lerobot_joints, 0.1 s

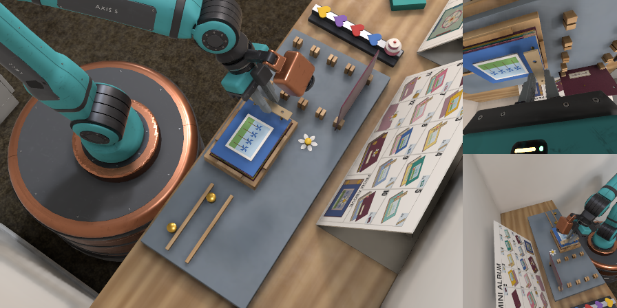R joints 0 -23 128 -16 48 32, 520 -44 115, 46 -21 -86, 41 91 0, 19. Base. Camera 584 -568 1140, -11 36 -93, 98 17 -5
{"j1.pos": -0.4, "j2.pos": -22.6, "j3.pos": 127.6, "j4.pos": -16.3, "j5.pos": 48.0, "j6.pos": 32.3, "grip.pos": 17, "forward.pos": 0.0, "left.pos": 0.0, "turn_left.pos": 0.0}

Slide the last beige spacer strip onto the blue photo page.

{"j1.pos": -0.3, "j2.pos": -22.5, "j3.pos": 127.9, "j4.pos": -16.4, "j5.pos": 47.6, "j6.pos": 32.4, "grip.pos": 0, "forward.pos": 0.0, "left.pos": -0.1, "turn_left.pos": 0.0}
